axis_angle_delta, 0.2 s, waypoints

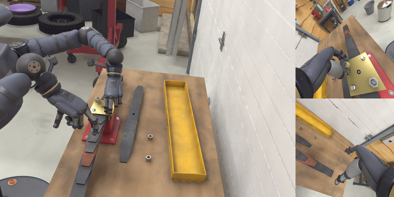R 492 -289 320, 0 0 -100, 100 0 0, 96, tips 15 -12 123, 23 106 124, 6 106 125, -10 40 66, -21 39 60. L 520 77 148, -1 0 -100, -14 99 1, 26, tips 15 -26 124, 24 -67 125, 6 -68 126, -10 -40 66, -21 -40 59. Base. Camera 731 -984 892, -4 85 -53, 99 10 8

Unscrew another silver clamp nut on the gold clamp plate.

right position: 0.0 0.0 0.0; thumb: 0.0 0.0 0.0; index: 0.0 0.0 0.0; middle: 0.0 0.0 0.0; ring: 0.0 -0.1 0.1; little: 0.1 0.0 0.0
left position: 0.0 -0.3 0.0; rotation: 0.00 0.00 -1.00 26.7; gripper: 2.6; thumb: 0.0 0.0 0.0; index: 0.0 0.0 0.0; middle: 0.0 0.0 0.0; little: -0.1 0.0 -0.1
base: 0.0 0.0 0.0
